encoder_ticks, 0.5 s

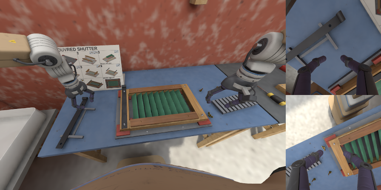R joints 143 55 -129 127 -78 25 89, 306 -363 186, 0 0 -100, 42 91 0, 54, tips 0 -36 146, 0 35 146. L joints 114 27 -127 92 -64 20 -68, 437 270 91, 0 0 -100, 76 -65 0, 38, tips 0 27 146, 0 -27 147. Torso joints 512. Base. Camera 98 -9 528, 64 -7 -76, -10 -99 0
3678,2676,578,3491,1157,2335,3065,54,0,-36,146,0,35,146,3349,2352,606,3089,1324,2271,1278,38,0,27,146,0,-27,147,512,0,0,2048

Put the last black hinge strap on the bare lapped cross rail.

3677,2675,578,3491,1158,2334,3066,55,0,-36,146,0,35,146,3362,2470,586,3092,1298,2257,619,38,0,27,146,0,-27,147,512,0,0,2048
